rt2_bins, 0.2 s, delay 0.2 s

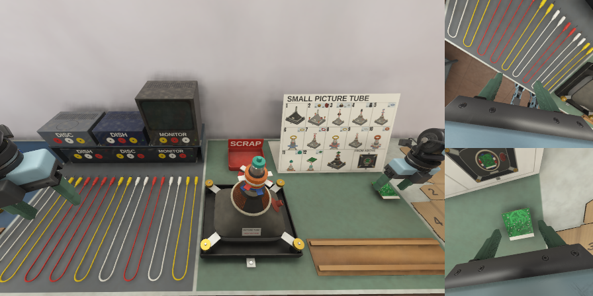R 531 -589 39, -1 1 -100, 1 -100 -1, 78. L 365 339 232, 0 0 -100, 38 -92 0, 67. Base. Head 0 44. Camera 195 -1 556, 72 0 -70, -1 -100 0

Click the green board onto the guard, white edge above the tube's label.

0 128 128 127 128 128 128 74 128 128 128 128 128 128 101 128 128 128 128 128
